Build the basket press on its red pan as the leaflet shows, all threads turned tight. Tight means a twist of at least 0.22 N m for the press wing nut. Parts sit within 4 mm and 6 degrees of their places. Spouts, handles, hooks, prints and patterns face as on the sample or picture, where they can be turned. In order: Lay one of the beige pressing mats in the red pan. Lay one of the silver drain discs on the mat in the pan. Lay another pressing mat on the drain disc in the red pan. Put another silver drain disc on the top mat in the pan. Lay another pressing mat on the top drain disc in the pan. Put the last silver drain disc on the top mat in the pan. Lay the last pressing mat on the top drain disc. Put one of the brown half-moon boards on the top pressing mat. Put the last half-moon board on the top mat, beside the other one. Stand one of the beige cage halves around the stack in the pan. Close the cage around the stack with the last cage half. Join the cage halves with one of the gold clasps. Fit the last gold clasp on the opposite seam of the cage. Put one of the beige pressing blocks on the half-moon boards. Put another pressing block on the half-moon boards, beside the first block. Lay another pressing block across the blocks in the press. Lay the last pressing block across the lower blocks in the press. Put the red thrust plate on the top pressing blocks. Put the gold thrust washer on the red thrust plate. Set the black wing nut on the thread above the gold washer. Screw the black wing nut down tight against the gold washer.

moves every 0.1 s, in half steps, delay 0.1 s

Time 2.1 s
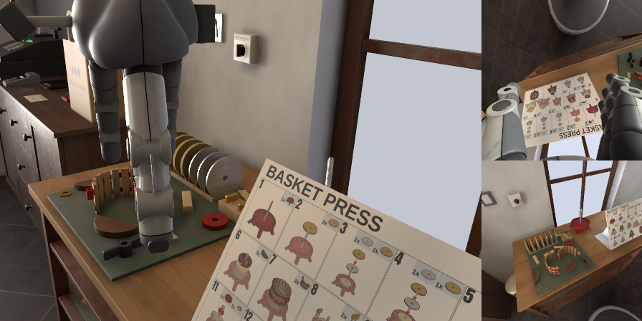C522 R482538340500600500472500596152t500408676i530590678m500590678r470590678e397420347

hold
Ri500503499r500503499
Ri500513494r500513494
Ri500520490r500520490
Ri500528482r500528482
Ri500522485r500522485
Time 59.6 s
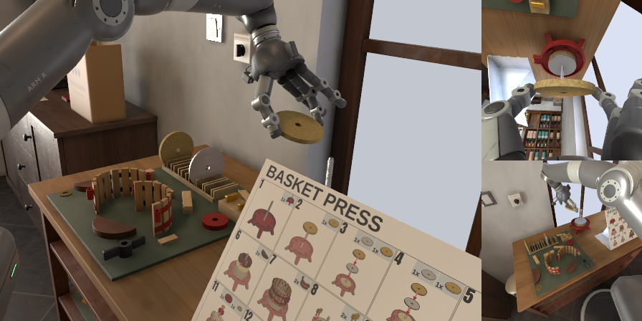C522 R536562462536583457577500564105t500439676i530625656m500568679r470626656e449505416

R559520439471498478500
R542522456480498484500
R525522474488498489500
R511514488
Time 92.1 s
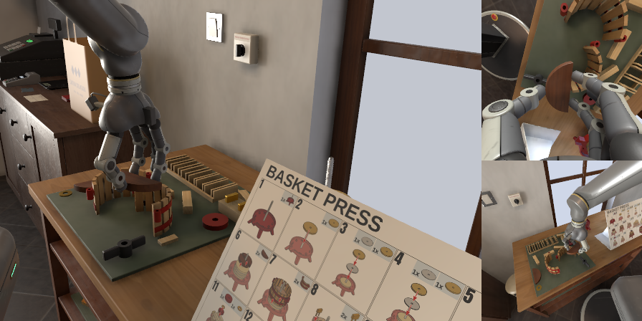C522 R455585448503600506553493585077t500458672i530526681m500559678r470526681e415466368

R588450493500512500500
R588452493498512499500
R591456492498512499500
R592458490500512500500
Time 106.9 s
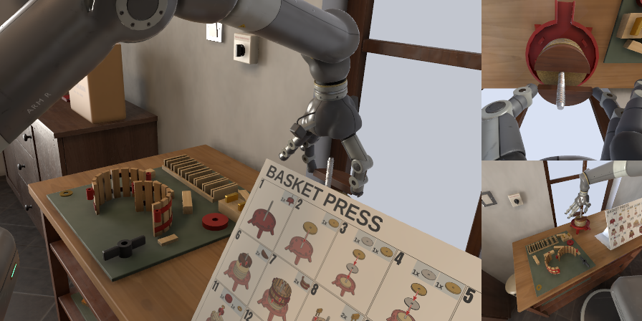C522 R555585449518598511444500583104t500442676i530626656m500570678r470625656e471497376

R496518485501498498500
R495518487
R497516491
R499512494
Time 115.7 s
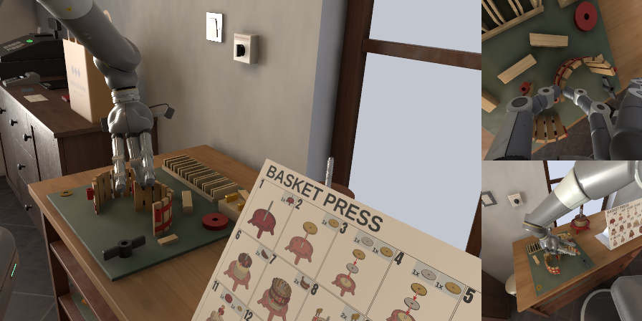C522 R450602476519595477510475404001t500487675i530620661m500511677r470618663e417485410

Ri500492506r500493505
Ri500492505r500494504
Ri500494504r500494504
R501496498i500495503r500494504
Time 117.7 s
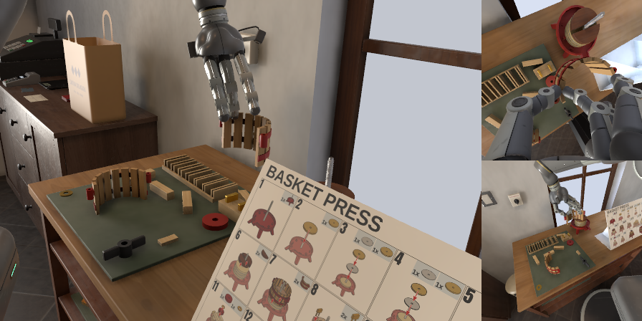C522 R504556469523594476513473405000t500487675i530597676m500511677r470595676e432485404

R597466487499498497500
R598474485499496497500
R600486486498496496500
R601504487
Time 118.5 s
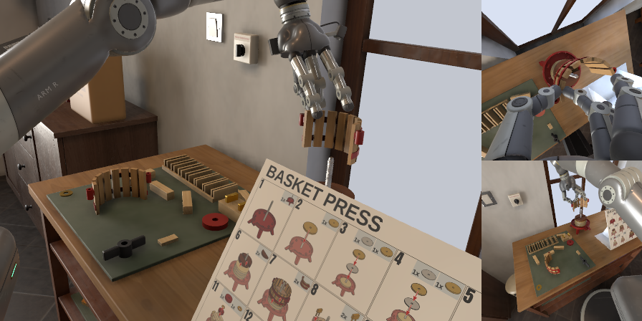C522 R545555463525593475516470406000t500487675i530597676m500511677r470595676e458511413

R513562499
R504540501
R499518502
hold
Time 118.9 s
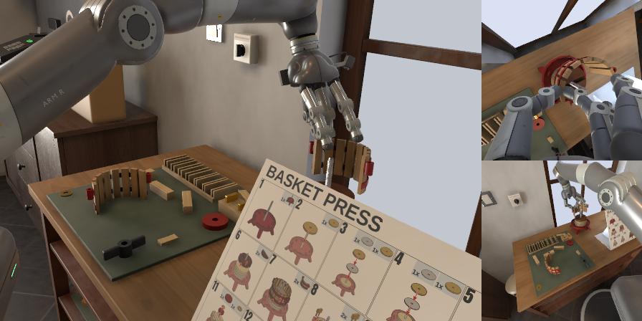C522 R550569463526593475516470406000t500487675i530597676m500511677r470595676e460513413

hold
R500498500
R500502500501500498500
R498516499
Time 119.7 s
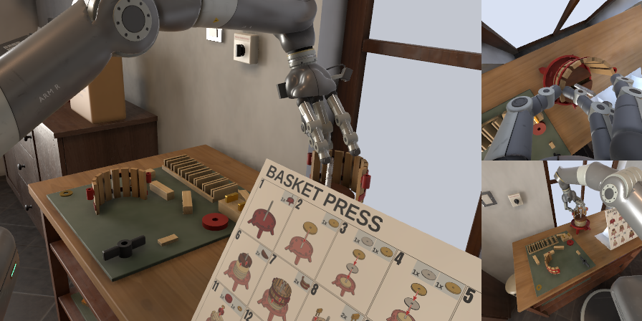C522 R549576463526594477516472405000t500487675i530597676m500511677r470595676e459509411

R494540498504500501500
R497530498
R498518496
R498514499
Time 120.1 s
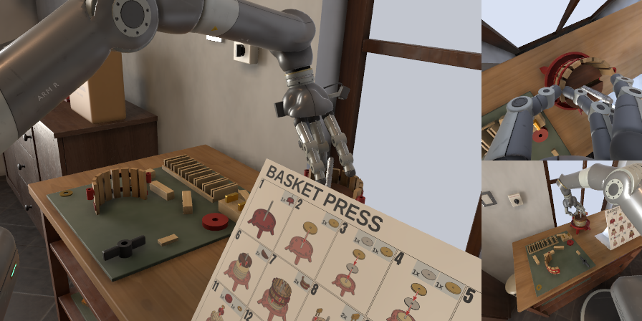C522 R548585462526594480515475404000t500487675i530597676m500511677r470595676e459507409

R497514501
hold
hold
hold
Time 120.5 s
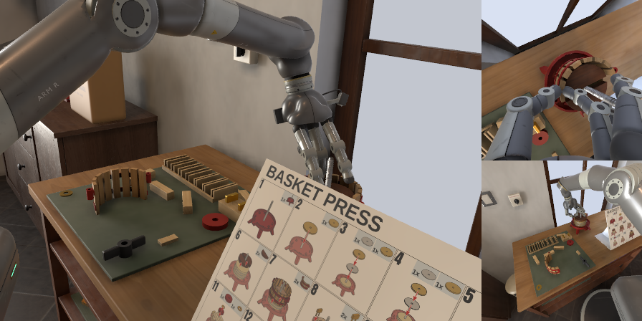C522 R548588462526594480515475404000t500487675i530597676m500511677r470595676e459507409

hold
R500502500
R502504501502500501500
R502504501
hold
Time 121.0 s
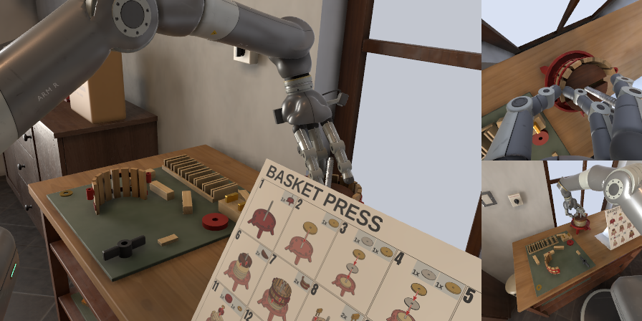C522 R548588462526595480515476404000t500487675i530597676m500511677r470595676e459507409

hold
R498502499
R497502498500502500500
R496502499
hold
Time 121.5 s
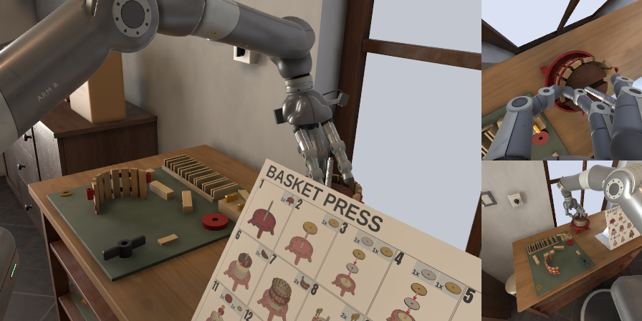C522 R548588462526595480515476404000t500487675i530597676m500511677r470595676e459507409

hold
hold
Rt500511495m500483492
Rt500501500m500499500
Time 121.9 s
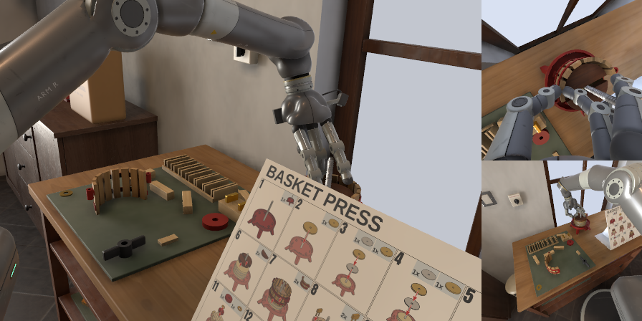C522 R548588462526595480514476404000t500487675i530597676m500511677r470595676e459507409

Rt500498500m500501500
R501498498t500497500m500502500
R501480498t500496500m500503500
R498456499t500492500i500508496m500508500r500509496
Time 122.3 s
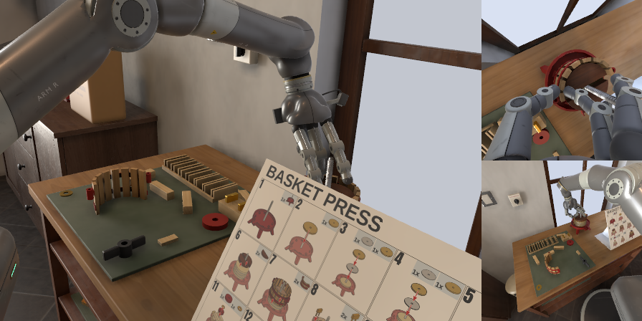C522 R548588462525595480514476404006t500484675i530597676m500514677r470595676e459507409

R486434503500498500500t500491500i500516491m500509500r500519490
R471430507499496502500i500516490r500520489
R439454514498492503500i500513491r500517488
R410484521499490504500m500502501r500512490
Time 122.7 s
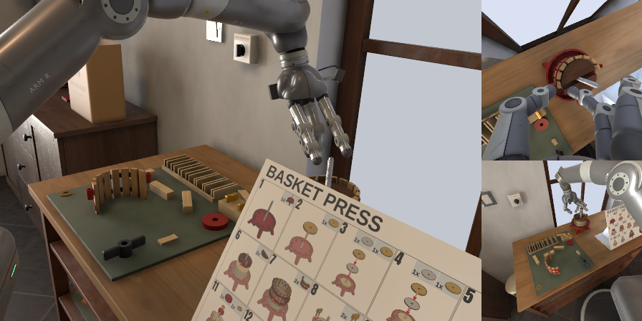C522 R543574463525595481517476404022t500476675i530612667m500522677r470613667e456503408

R395500525498488506500i500507495r500509492
R394508524498488506500r500507495
R396512523498488506500i500505496
R398512524497488505500i500506495
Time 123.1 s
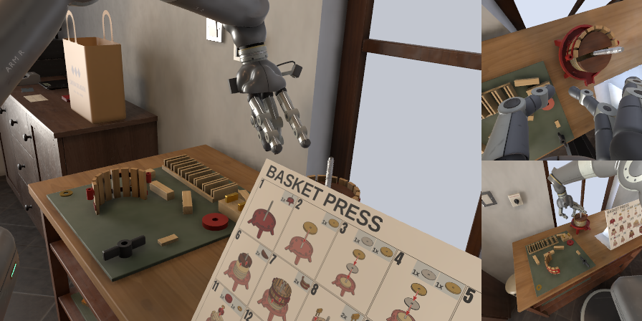C522 R520575468524596482527476407025t500475675i530617664m500523678r470624657e444492406

R398512524497488505500i500507494
R398514524498488506500
R396516523498488506500
R398516524498488506500e473488496
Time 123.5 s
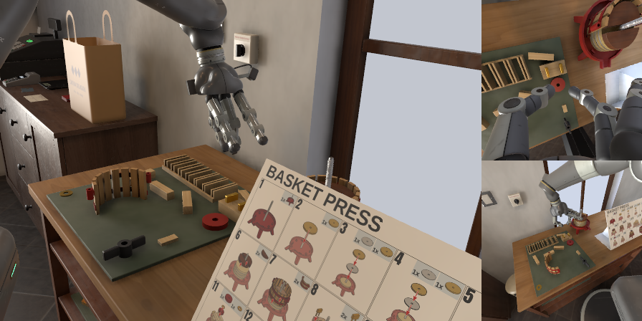C522 R497578474522596483536475410025t500475675i530624658m500523678r470624657e434486404

R398516524495488507500t500500501
R399516523495488507500
R396518523497488505500
R396518523497488505500
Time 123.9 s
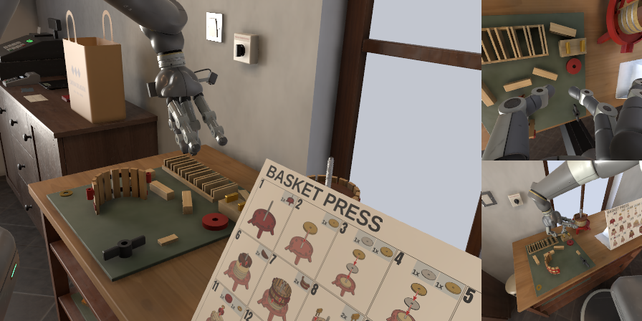C522 R474582479520596482546475415025t500475676i530624657m500523678r470624657e427483404

R398518524498488506500
R400518526498488506500
R398518524497488505500
R399520523497488505500
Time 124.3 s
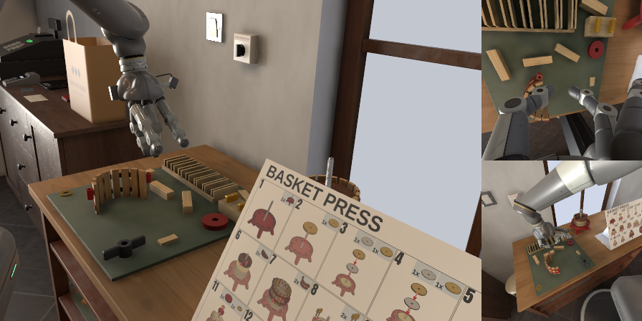C522 R451586485518597482554475420025t500475676i530624657m500523678r470624657e421483407

R404520523497488505500
R411518519497488505500
R434512515498492503500
R457508509499496502500
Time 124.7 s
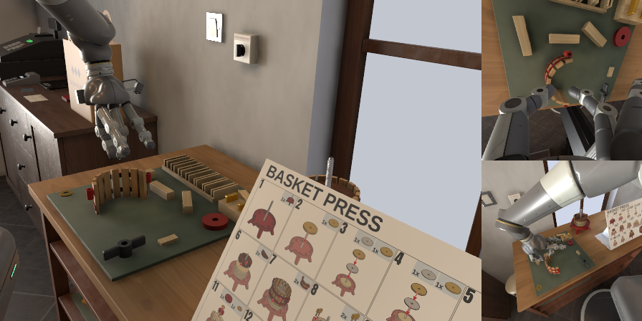C522 R430590490517597481562474426025t500475676i530624657m500523678r470624657e415485411

R481504504
hold
hold
hold
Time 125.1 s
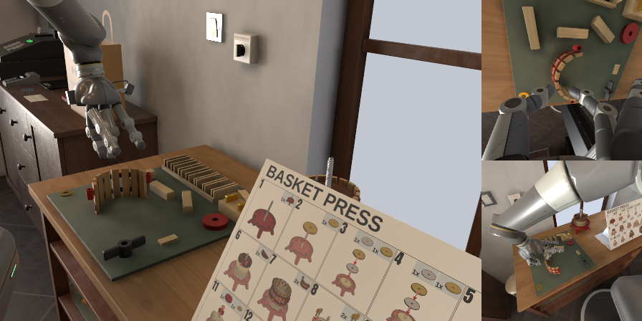C522 R426591491517597481563474427025t500475676i530624657m500523678r470624657e413486413

R503512502
R503526502
R503538502
R502542501
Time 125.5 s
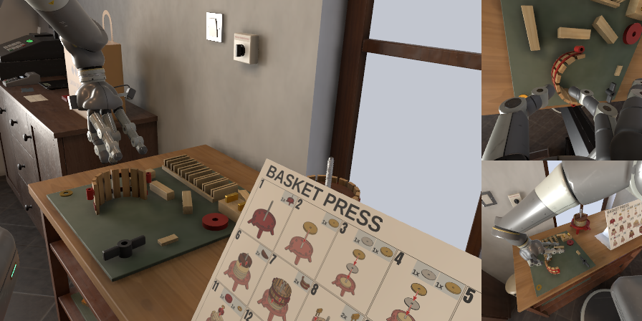C522 R427595491517597480563474427025t500475676i530624657m500523678r470624657e413487414

R500534500
R500522500
R498512499
hold
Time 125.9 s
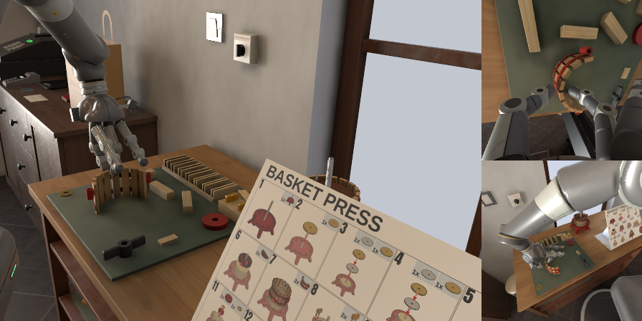C522 R427602491517597480563474427025t500475676i530624657m500523678r470624657e414490417

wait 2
Rt500506500m500494500
hold
Rt500506500m500494500
Rt500506500m500494500
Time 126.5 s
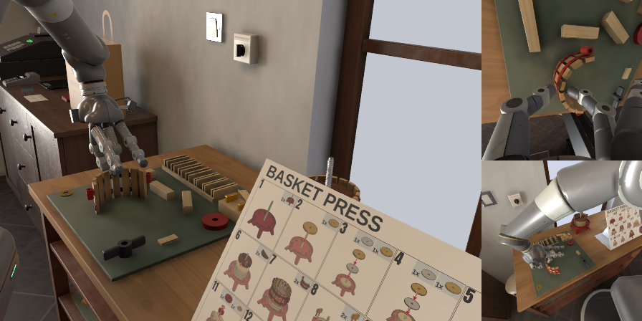C522 R427602491517597481563474427018t500478676i530624657m500520678r470624657e414490417

Rt500506500m500494500
Rt500506500m500494500
Rt500506500m500494500
Rt500502499m500498499
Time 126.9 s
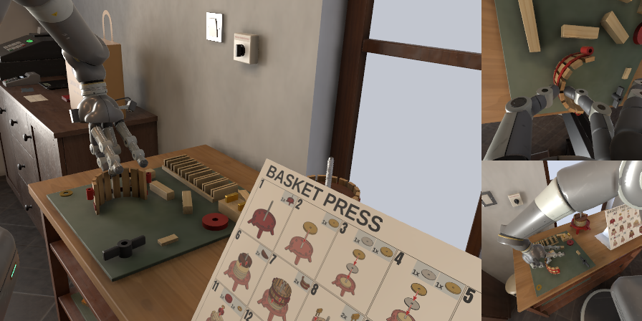C522 R427602491517597481563474427006t500484676i530624657m500513679r470624657e414490417

Rt500506497i500499501m500491496r500498502
Rt500510495i500495504m500484492r500494505
Rt500514493i500491507m500478489r500493506
Rt500513494i500492507m500479490r500492506
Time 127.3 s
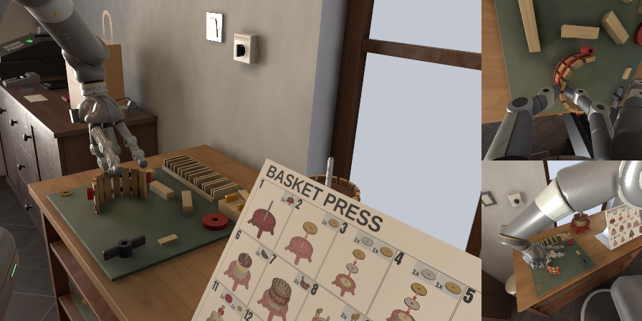C522 R427602491517597481563474427002t500486676i530621660m500512678r470621660e414490417

Ri500492506r500492506
Ri500492506r500492506
Ri500492505r500492505
Ri500492505r500492505
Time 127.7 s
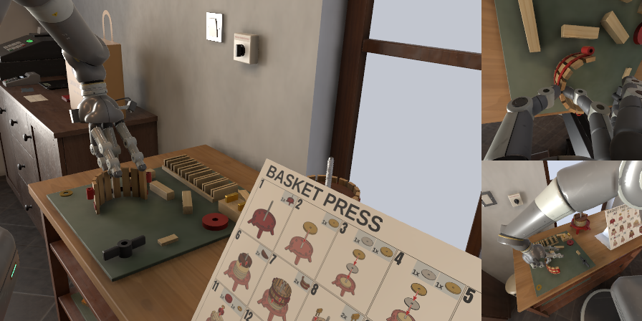C522 R427602491517597481563474427001t500487675i530612668m500511678r470612667e414490417

Ri500492505r500492505
R502490497500498500500i500492505r500492505
R506472495500496500500r500492504
R523462484500490500500
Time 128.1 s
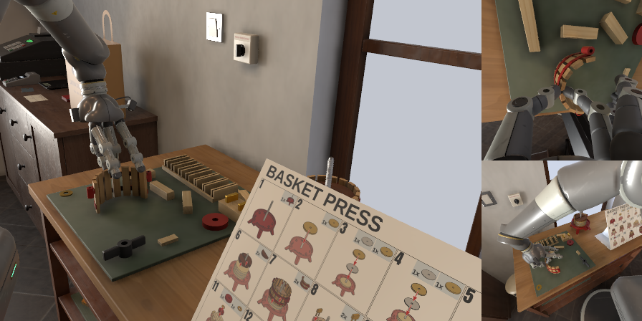C522 R427601491517597481564474427001t500487675i530602673m500511678r470602673e414489416

R549460468498480499500
R569464453498472499500r500496501
R577468449500466500500
R581472446498466499500
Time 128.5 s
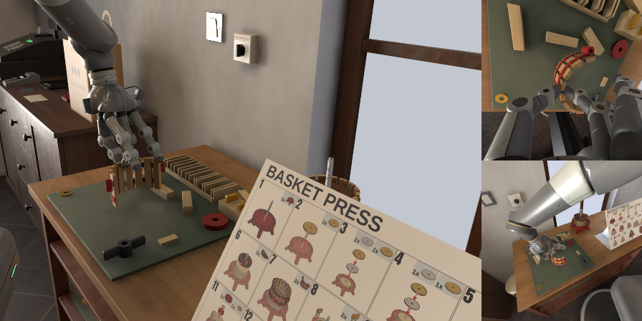C522 R439592483520597484575474440001t500487675i530600675m500511678r470596675e416483408

R582476447498466499500
R582480447498466499500
R582480445499466497500
R582480447499466497500
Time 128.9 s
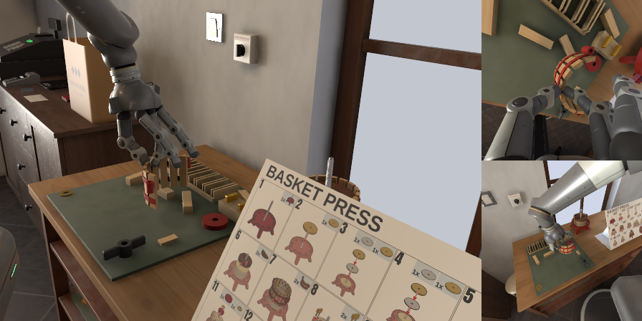C522 R457587471524596490589473462001t500487675i530600675m500511678r470594676e419476395

R582482447498466499500
R584484449498466499500
R584484449499466497500
R584486449499466497500
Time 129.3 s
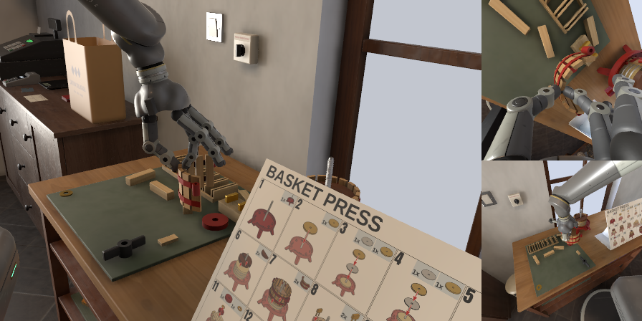C522 R476584460527596496595473488001t500487675i530600675m500511678r470594676e421471384

R586486450501466498500
R587488451501466498500
R587488451499466497500
R586490453498466499500
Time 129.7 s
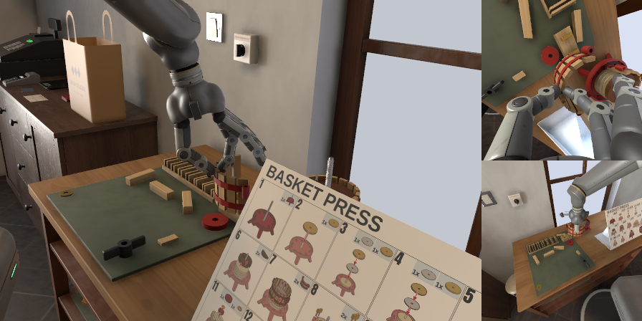C522 R496581449528596504595472513001t500487675i530600675m500511678r470594676e424470376

R589490455500466500500
R591492456501468498500
R592496459499468497500
R590498465499468497500
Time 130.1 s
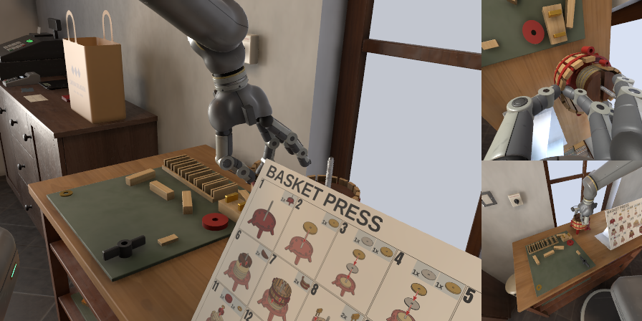C522 R516579439527596511588471537001t500487675i530600675m500511678r470595676e430470372

R587504473501472498500e558518486
R571506486501480498500
R548508497501490498500
R524506504501496498500
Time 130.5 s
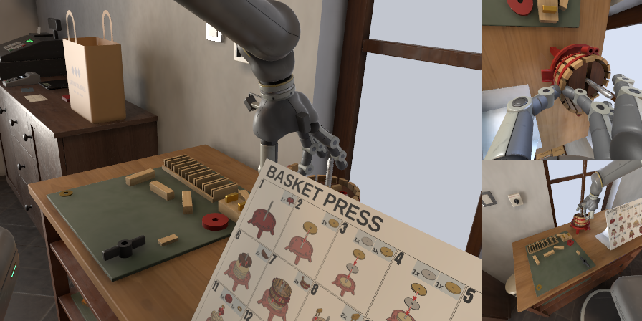C522 R533581434524596516580471553001t500487675i530600675m500511678r470595676e442474370

R509502504
hold
hold
hold
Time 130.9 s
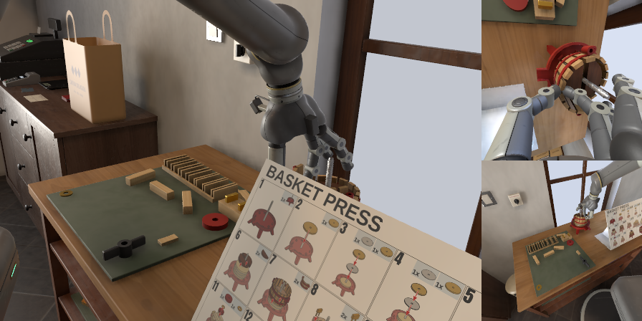C522 R535581435524596517579470554001t500487675i530600675m500511678r470595676e445476370

R505512506498500503500
R510526510495500507500
R512528508495500507500
R507518505
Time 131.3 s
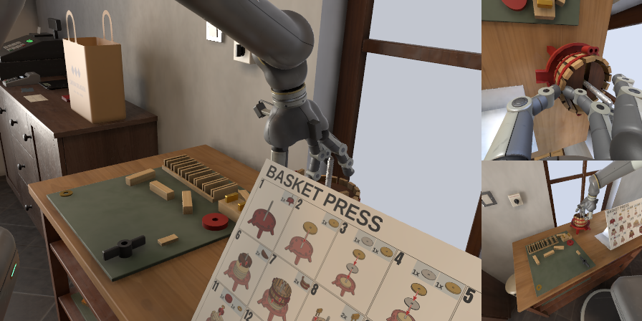C522 R536585436521597514580474554001t500487675i530600675m500511678r470595676e448478372

R502514501
R502512501
R500508500
hold
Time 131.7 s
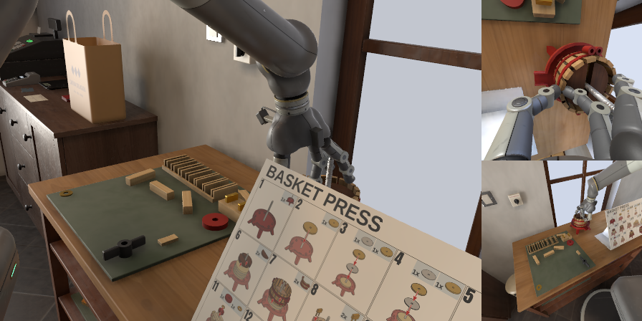C522 R537588437521597514580475554001t500487675i530600675m500511678r470595676e451480374

R500502500
hold
R500500500
R497490501
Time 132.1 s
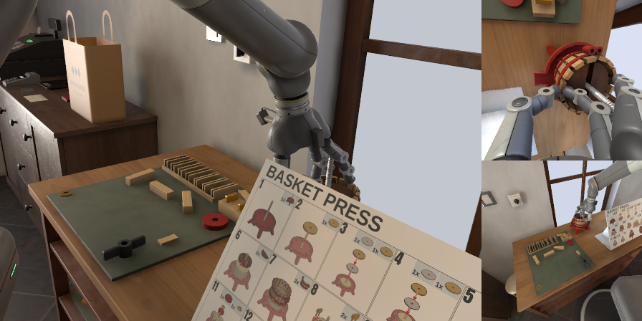C522 R537588437521597514580475554001t500487675i530600675m500511678r470595676e451480374

R497482501
R500478500
R500482500
R500490500
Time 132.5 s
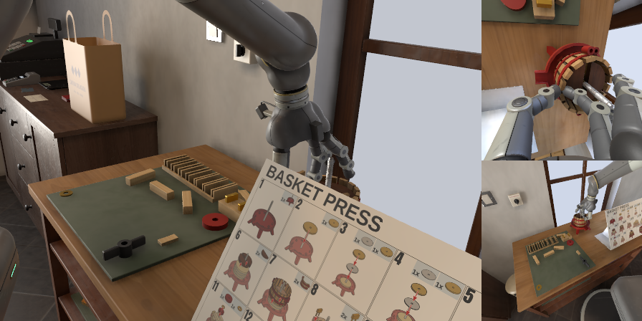C522 R537585437521597514580475554001t500487675i530600675m500511678r470595676e450479373

hold
hold
hold
R501506498
R501512498
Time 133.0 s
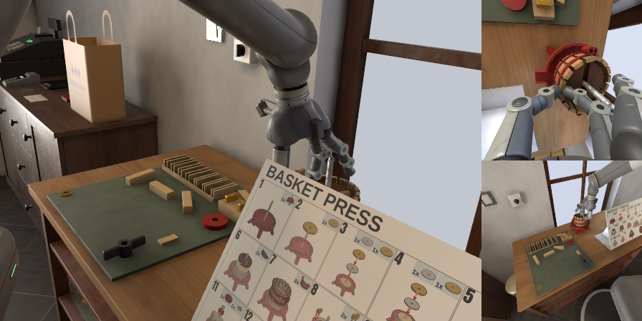C522 R537584437521597514580475554001t500487675i530600675m500511678r470595676e449479373

R501514498
R500512500
R500510500
R500508500
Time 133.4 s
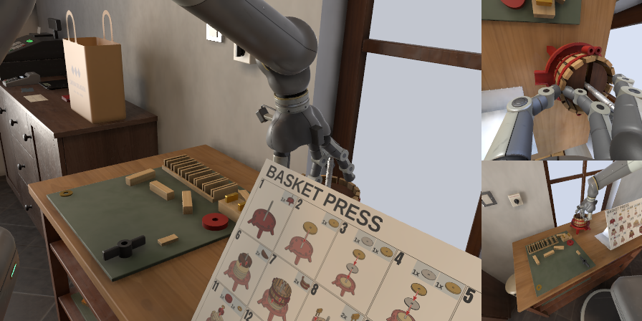C522 R537587437521597514580475554001t500487675i530600675m500511678r470595676e450480373

R500506500
hold
hold
R499490502
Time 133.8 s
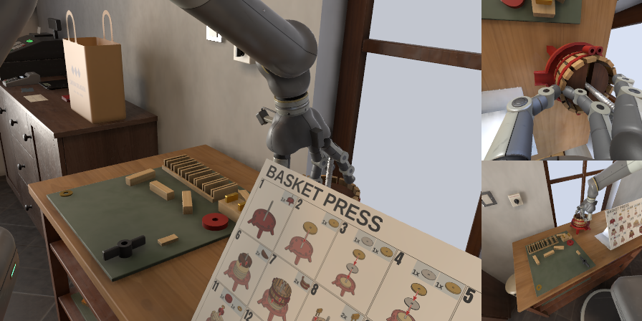C522 R537588437521597514580475554001t500487675i530600675m500511678r470595676e451480374

R497480501
R500478500
R501482498
R501490498
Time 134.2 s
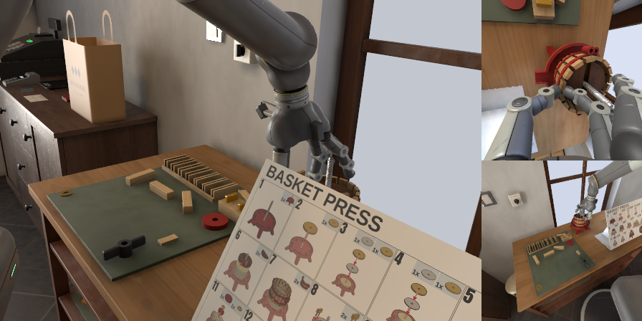C522 R537585437521597514580475554001t500487675i530600675m500511678r470595676e450479373

R500496500
hold
hold
R501506498
R501514498
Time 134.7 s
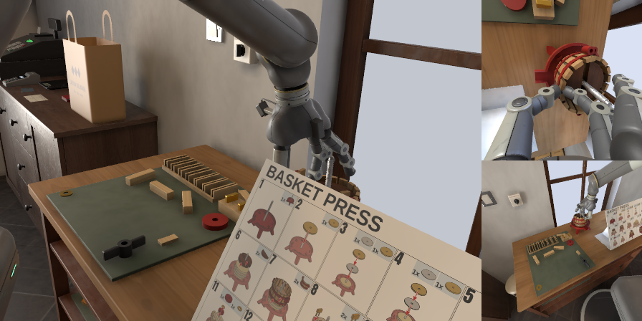C522 R537584437521597514580475554001t500487675i530600675m500511678r470595676e449479373

R501516498
R500512500
R500510500
R502508501
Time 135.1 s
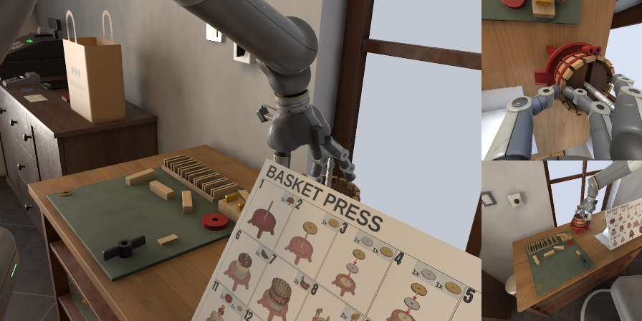C522 R537587437521597514580475554001t500487675i530600675m500511678r470595676e450480373

R502506501
hold
hold
R500500500t500506498m500489496
R500498500t500499500m500499500
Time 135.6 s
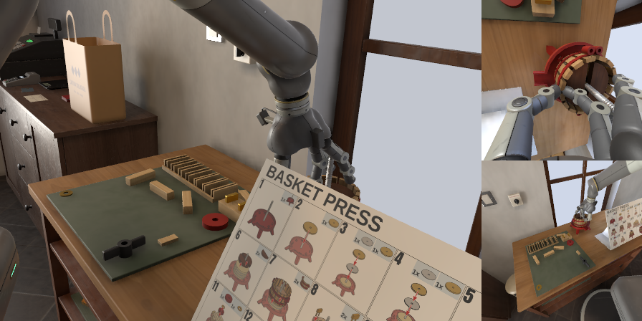C522 R538589437521597514580475554001t500487675i530600675m500511678r470595676e451480374

Rt500498500m500501500
R500496500t500497500m500503500
R500480500t500497499m500504499
R499460502t500492500i500507496m500508500r500509496
